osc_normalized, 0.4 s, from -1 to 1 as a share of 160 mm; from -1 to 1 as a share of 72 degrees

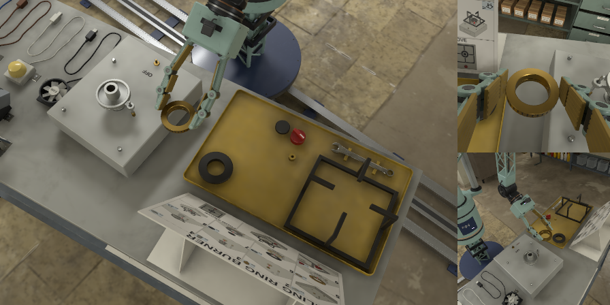R 675 284 935, 79 10 -61, 13 -99 1, 83. Camera 1026 701 1833, -34 -26 -90, -64 77 2

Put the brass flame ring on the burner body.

[0.295, -0.270, 0.176, -0.001, -0.001, 0.121, 0.17]
